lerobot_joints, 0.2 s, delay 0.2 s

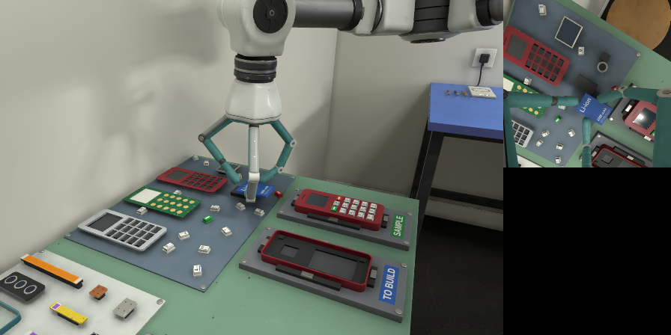R joints 86 13 -86 89 -103 90 50, 507 97 813, 7 2 -100, -91 -42 -7, 38, tips 0 -23 166, 24 12 167, -24 12 167. Torso joints 277. Base. Camera 117 402 1105, 70 -57 -43, -63 -78 -1
{"j1.pos": 86.0, "j2.pos": 13.5, "j3.pos": -85.6, "j4.pos": 89.3, "j5.pos": -103.1, "j6.pos": 89.9, "j7.pos": 50.4, "grip.pos": 22, "thumb_x.pos": 0.0, "thumb_y.pos": -23.4, "thumb_z.pos": 165.7, "index_x.pos": 24.0, "index_y.pos": 11.9, "index_z.pos": 167.3, "middle_x.pos": -23.7, "middle_y.pos": 12.2, "middle_z.pos": 167.2, "t1.pos": 276.6, "forward.pos": 0.0, "left.pos": 0.0, "turn_left.pos": 0.0}

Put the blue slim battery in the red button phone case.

{"j1.pos": 85.1, "j2.pos": 8.3, "j3.pos": -86.4, "j4.pos": 98.7, "j5.pos": -98.2, "j6.pos": 96.8, "j7.pos": 65.0, "grip.pos": 13, "thumb_x.pos": 0.0, "thumb_y.pos": -23.4, "thumb_z.pos": 165.7, "index_x.pos": 19.9, "index_y.pos": 11.1, "index_z.pos": 165.8, "middle_x.pos": -19.8, "middle_y.pos": 11.5, "middle_z.pos": 165.7, "t1.pos": 276.6, "forward.pos": 0.0, "left.pos": -0.1, "turn_left.pos": 0.0}
